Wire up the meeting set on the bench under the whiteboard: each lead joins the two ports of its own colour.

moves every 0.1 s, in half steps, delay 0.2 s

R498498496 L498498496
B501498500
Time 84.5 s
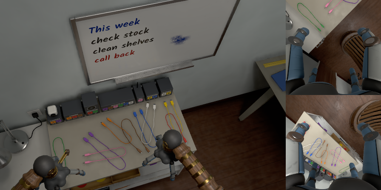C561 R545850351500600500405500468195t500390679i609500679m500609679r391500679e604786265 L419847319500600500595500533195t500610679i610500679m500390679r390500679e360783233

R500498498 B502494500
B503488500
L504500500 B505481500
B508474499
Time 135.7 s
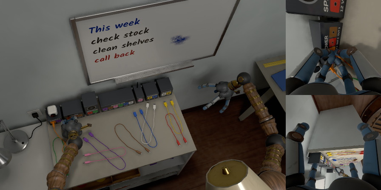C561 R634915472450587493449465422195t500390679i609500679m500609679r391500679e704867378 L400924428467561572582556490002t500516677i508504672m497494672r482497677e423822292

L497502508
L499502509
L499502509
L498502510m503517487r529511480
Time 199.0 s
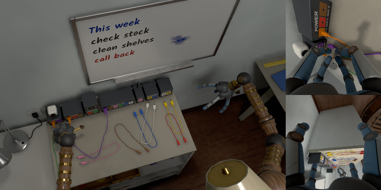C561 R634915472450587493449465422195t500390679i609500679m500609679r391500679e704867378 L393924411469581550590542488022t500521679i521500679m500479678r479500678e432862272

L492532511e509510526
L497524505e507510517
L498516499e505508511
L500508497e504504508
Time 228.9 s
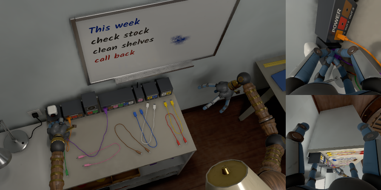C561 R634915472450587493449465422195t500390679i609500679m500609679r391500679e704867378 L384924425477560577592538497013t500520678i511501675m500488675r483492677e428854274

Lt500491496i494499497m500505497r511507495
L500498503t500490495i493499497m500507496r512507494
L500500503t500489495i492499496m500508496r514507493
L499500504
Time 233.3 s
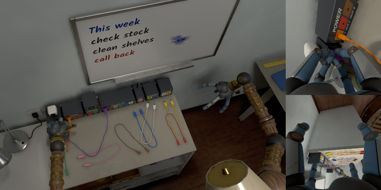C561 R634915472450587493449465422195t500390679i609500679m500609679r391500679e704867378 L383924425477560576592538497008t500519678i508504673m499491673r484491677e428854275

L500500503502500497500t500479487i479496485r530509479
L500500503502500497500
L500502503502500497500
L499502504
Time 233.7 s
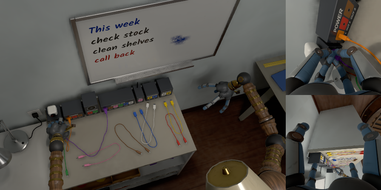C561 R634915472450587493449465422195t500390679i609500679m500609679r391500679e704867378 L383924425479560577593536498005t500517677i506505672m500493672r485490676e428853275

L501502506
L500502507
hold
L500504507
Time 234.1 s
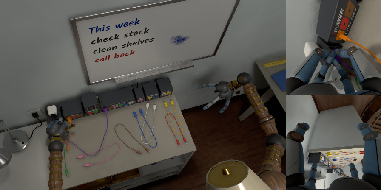C561 R634915472450587493449465422195t500390679i609500679m500609679r391500679e704867378 L383924426480560577594535498004t500517677i506505672m500493672r486489676e428852275

L499504509
hold
hold
hold
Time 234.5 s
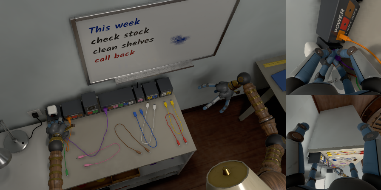C561 R634915472450587493449465422195t500390679i609500679m500609679r391500679e704867379 L383924426480560577594535498004t500517677i506505672m500493672r486489676e428852276

L501504506501496498500t500478486i478495484m500521485r530511479e501500513
L503506507501492498500i478495483m500522484r531511478
L501506508500492500500
L501506508502492501500
L500506510502494501500
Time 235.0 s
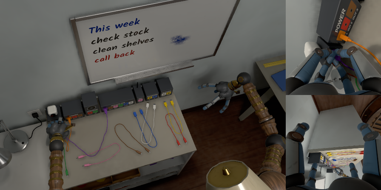C561 R634915472450587494449465422195t500390679i609500679m500609679r391500679e704867379 L383924426477560576594534502004t500517677i506505672m500494672r486489676e428854276

L499506509500494500500
L498506510
hold
L499506509
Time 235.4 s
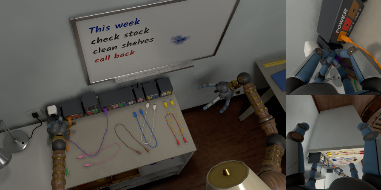C561 R634915472450587494449465422195t500390679i609500679m500609679r391500679e704867379 L383924426474560575594534506004t500518677i506505672m501494672r486489676e430857276

L499506509
hold
hold
hold
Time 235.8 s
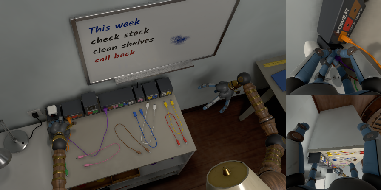C561 R634915472450587493449465422195t500390679i609500679m500609679r391500679e704867379 L383924427473560575594534506004t500517677i506506672m501494672r487489676e430857276

L500504507t500480487i480494486m499518487r527511481
L499504504t500485491i487494492m499511493r520511488
L499502504t500489494i492494496m499507497r515511492
L500502503t500491496i496494498m499503499r511511495
L500500503t500493497i498495499m499501500r509511496
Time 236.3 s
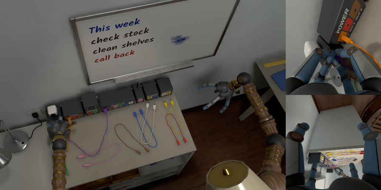C561 R634915472450587493449465422195t500390679i609500679m500609679r391500679e704867379 L383924427473560575594534506005t500518678i507505673m501493672r486489676e430857276

L500500503t500494497i500495500m500499500r507511496
Lt500495497i501495501m500498501r506511497
Li502495501m500498501r505510497
L500498503t500495498i503495502m500498502r505510498
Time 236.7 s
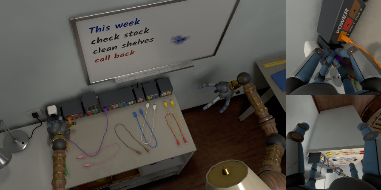C561 R634915472450587493449465422195t500390679i609500679m500609679r391500679e704867379 L383924427473560575594534506008t500519679i507505673m500491673r485490677e430858276

Lt500495498m500497502r505509498
Li504495502r504509498
Lt500495497r504509498
L502498504502502501500t500494497i502495502m500499501r506509498
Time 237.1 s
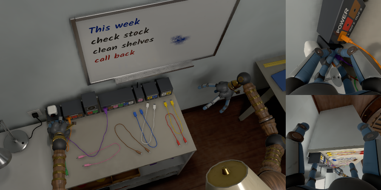C561 R634915472450587493449465422195t500390679i609500679m500609679r391500679e704867378 L383924426473560575594534506010t500520679i508505673m500491674r484491677e430858275

L503494502500506507500t500491495i498495499m500503499r511508495
L503490500498510513500t500492496i497497498m500503498r509504495
L505486496499514516500t500497499i499499499m500501499r503502498
L507482490498516520500t500501500i501500500m500499500r499500500e487472494
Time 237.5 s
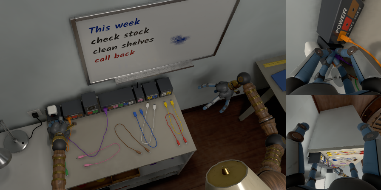C561 R634915472450587493449465422195t500390679i609500679m500609679r391500679e704867378 L383924426473559576592539502010t500520679i508504673m500491674r484491677e429857275

L509482484497518522500t500502500i502500500m500499500r499501500e488472489
L509484480498518520500t500503500i505500501m500496501r497501500e490478486
L508490479497516518500t500504500i511497503m500491503r495504501
L508498479500512514500i512496504m500489504r495506501
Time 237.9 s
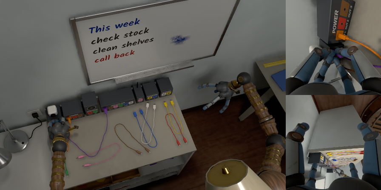C561 R634915472450587494449465422195t500390679i609500679m500609679r391500679e704867378 L385920423474556579583555488015t500522679i511505674m500488674r481492677e427852271

L506506477509506511500t500501500i510497504m500491503r496506501
L504514476517502507500i506498503m500494502r497504501
L502524480515500506500i504499502r498503500
L503534485509500504500m500498501
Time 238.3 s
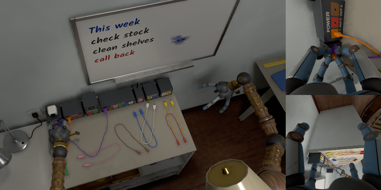C561 R634915472450587493449465422195t500390679i609500679m500609679r391500679e704867378 L385922419474548584578562489027t500524679i522501678m500478678r477499679e429858263

L503530492506500502500
L502520497
L501512498r499501501
hold
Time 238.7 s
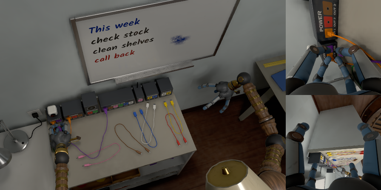C561 R634915472450587493449465422195t500390679i609500679m500609679r391500679e704867378 L386927418473545585577563491028t500524679i524501679m500476679r477499678e434866262

hold
Lr498502501
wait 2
L509484491491492496500t500499500i499499500m500501500r500501500
L515470481481484492500t500495498i493499497m500507497r506500497e503506492
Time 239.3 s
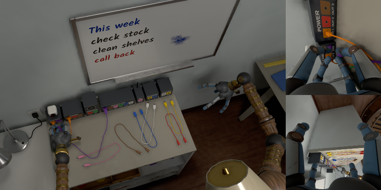C561 R634915472450587493449465422195t500390679i609500679m500609679r391500679e704867378 L386928417472546584577563491028t500524679i524500679m500476679r477500679e434866262

L516468477477480491500t500491496i488500494m500512494r512500494e500502500
L515472481478478490500t500490495i486500493m500514493r514500493e497496515
L516478484476476488500t500502502i503500503m500497503r497500503e492486526
L515482486476478488500t500504502i505500503m500495503r494500503
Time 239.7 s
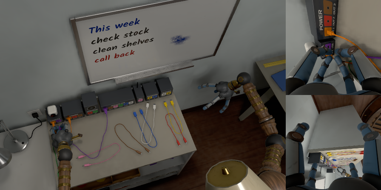C561 R634915472450587494449465422195t500390679i609500679m500609679r391500679e704867378 L389923413464561570583555494008t500515675i512500673m500488673r488500673e434867260

L514484488478478487500t500500501i499500500m500501500r500500501
L514488488479478485500t500502501i504500502m500496502r496500502
L512496489480480486500
L510504492484482489500
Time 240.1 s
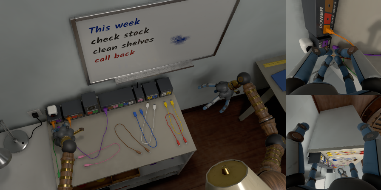C561 R634915472450587493449465422195t500390679i609500679m500609679r391500679e704867378 L392921409461576553589546499016t500519678i517500677m500483677r482500677e432863267

L505504496489488492500
hold
L501500498
hold
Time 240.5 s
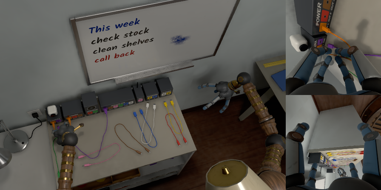C561 R634915472450587493449465422195t500390679i609500679m500609679r391500679e704867378 L392922408462581545591542503022t500521679i521500679m500479679r479500679e431861273

L498504503
L489520512
L485534519
L486538517
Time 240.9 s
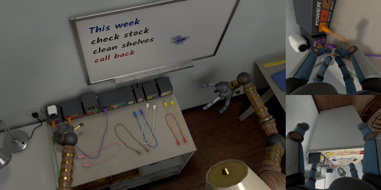C561 R634915472450587494449465422195t500390679i609500679m500609679r391500679e704867378 L391926410462581545591541503022t500521679i521500679m500479679r479500679e432861274

L490532510e507508525
L495522504e504504515
L500512500
L501506498
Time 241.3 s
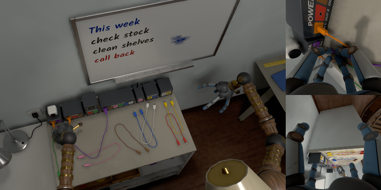C561 R634915472450587493449465422195t500390679i609500679m500609679r391500679e704867378 L388932413462581545591542503022t500521679i521500679m500479679r479500679e433863278

L501504498t500497501i496500500m500504500r504500500
Li495500500m500505500
L500504497t500497501i495500500m500505500r504500500
L500506497t500497501i494500500m500505500r504500500
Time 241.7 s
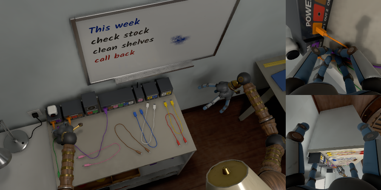C561 R634915472450587493449465422195t500390679i609500679m500609679r391500679e704867378 L389933413462581545591542503014t500516678i518500679m500482679r482500679e433864278

L500506497500498500500t500497501i495500500m500505500r504500501
Lt500497501i494500500m500506500r504500501
L500506497t500497501i494500500m500506500r505501501
Lt500496500i493500499m500506499r506501499
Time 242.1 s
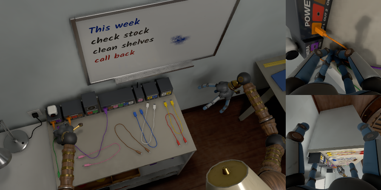C561 R634915472450587493449465422195t500390679i609500679m500609679r391500679e704867378 L389933413462581545591541503004t500511679i513500680m500487680r486499679e434864279

Lt500495500i491500500m500509500r501501499
Lt500494499i490500499m500510499
L500506497t500499499i489501498m500511498
L504500491t500495497i486501494m500513493r510503496
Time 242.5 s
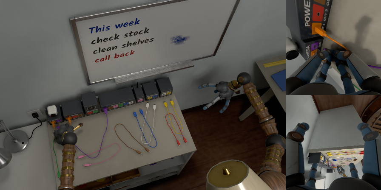C561 R634915472450587493449465422195t500390679i609500679m500609679r391500679e704867378 L389933413461581545591541503000t500508680i512499684m500488684r486497680e434864279

L510494482t500491495i480501490m500519490r516503493
L516484477t500487492i475500486m501523486r520502489
L518474478t500488493i477500488m501520489r518501490
L515464481t500491495i483500491m501514492r513501493e492486487
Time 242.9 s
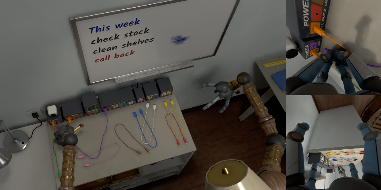C561 R634915472450587493449465422195t500390679i609500679m500609679r391500679e704867378 L391931409461581545591542504000t500509680i510500684m499491682r487499680e434865275

L512460486t500493497i485500493m501512494r511501495e489480492
L507464490
L507474493t500493496
hold
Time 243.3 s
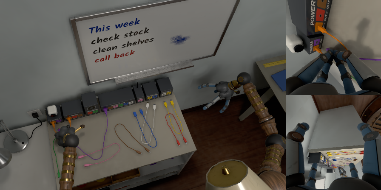C561 R634915472450587493449465422195t500390679i609500679m500609679r391500679e704867378 L394923407461581545591542503000t500509680i511500684m500491683r487499681e432862271

Lt500492496m500514494
hold
hold
hold
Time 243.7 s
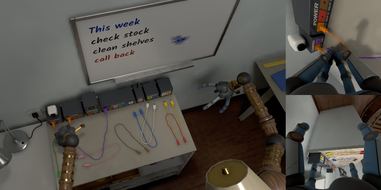C561 R634915472450587493449465422195t500390679i609500679m500609679r391500679e704867378 L394923406461581544591541503000t500510681i511500684m499491683r487499681e432862271

L510486497500506500500
L520474499500512500500
L530470499500516500500
L540474501500520500500e492482494
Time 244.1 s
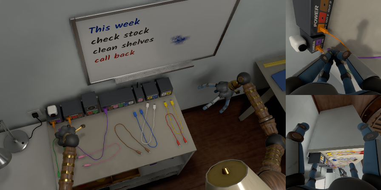C561 R634915472450587493449465422195t500390679i609500679m500609679r391500679e704867378 L396920407463581546591542499000t500510681i511500684m499491683r487499681e431861270

L549486507500524500500e492484497
L555496512500528500500e496492499
L558504511500530500500e497496500
L558508511501530498500
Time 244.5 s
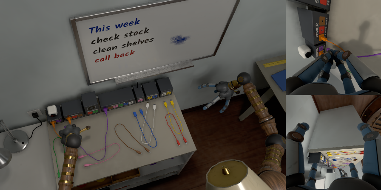C561 R634915472450587493449465422195t500390679i609500679m500609679r391500679e704867378 L408917409473581553589542480000t500510681i511500684m499491683r487499681e430858267

L553514508501530498500t500491495i483500492m500514493r513501493
L549524507500528500500t500492495r512501493
L538538502500520500500e504508505
L525548496500512497500r512500494
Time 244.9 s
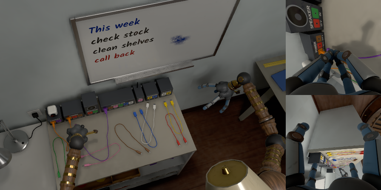C561 R634915472450587493449465422195t500390679i609500679m500609679r391500679e704867378 L420922411485581557582542462000t500510680i511501684m499491683r487500681e430859266

L516544491501508498500r512500494
L510536492500506500500
L506528492
L503518495i484499493m501513494
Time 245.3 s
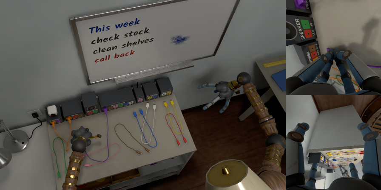C561 R634915472450587493449465422195t500390679i609500679m500609679r391500679e704867378 L423931410489581558580542457000t500510680i511501684m499492683r487500681e432863265

L502508497t500496497i490499495m501507496r507500496
L501504498t500505499i501499497m501496497r498500498
Lt500510498i509500495m500488496r492501498
Lt500511499i511499496m500484498r491500499
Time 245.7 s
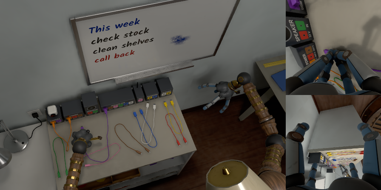C561 R634915472450587493449465422195t500390679i609500679m500609679r391500679e704867378 L424933410489581558580542457000t500511680i512501684m500491683r487500680e432864265

Lt500511500i508499496m500490497r491501500
Lt500510502r492501501
L500500497500500500500t500510503r493501502
Lt500509504i501500500r493501502
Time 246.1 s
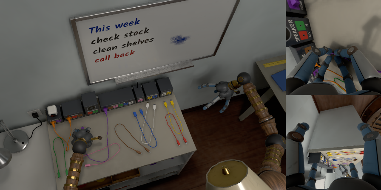C561 R634915472450587493449465422195t500390679i609500679m500609679r391500679e704867378 L424933410489581558580542457020t500519676i520500679m500479679r481499677e432864265

L501500498t500503502i495500498m500504498r500501500
Lt500498500i490500495m500510496r507500497
L501498498t500494498i485500492m500515493r513500494
L501496498m500511494
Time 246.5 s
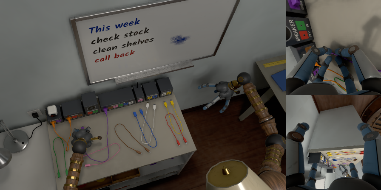C561 R634915472450587493449465422195t500390679i609500679m500609679r391500679e704867378 L424933410489581558580542457017t500519676i516500677m500483677r480500677e432864265

L501494498t500496498
L501492498i495499498m501505497
L500484497t500502500i501499500m501499499r499499500e494486505
L501476498t500510503i512499503m501488503r489499503
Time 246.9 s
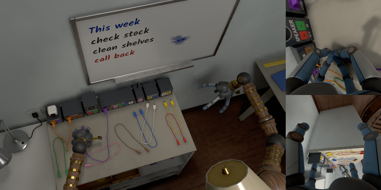C561 R634915472450587493449465422195t500390679i609500679m500609679r391500679e704867378 L424932410489581558580541457006t500515675i510501674m499489674r488501674e432864265

L500470500504500501500t500515504i520499505m501481505r482499505
L502470501509502501500i518499505m500483505
L503476500518502503500i512500503r490500503
L503482500527502504500
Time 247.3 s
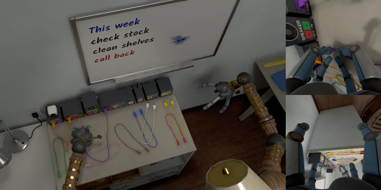C561 R634915472450587493449465422195t500390679i609500679m500609679r391500679e704867378 L424925410489578562579544458038t500530679i528500678m500472679r472500678e431862263

L504486501531502505500m500498500e529546459
L504488501528502505500
L503492500519502504500
L503496500
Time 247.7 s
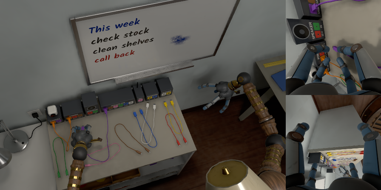C561 R634915472450587493449465422195t500390679i609500679m500609679r391500679e704867378 L424922411487563576577555467041t500530679i531500679m500469679r470500679e437871254

hold
L500498500
hold
hold
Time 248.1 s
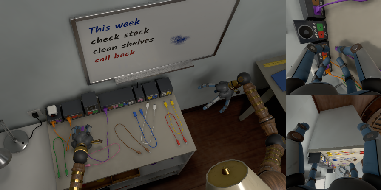C561 R634915472450587493449465422195t500390679i609500679m500609679r391500679e704867378 L424922411487562577577555468042t500530679i531500679m500469679r470500679e438872252

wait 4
L500498497
hold
hold
hold
L495508514502498501500t500501500m500499500r499500500
L489518526502496501500
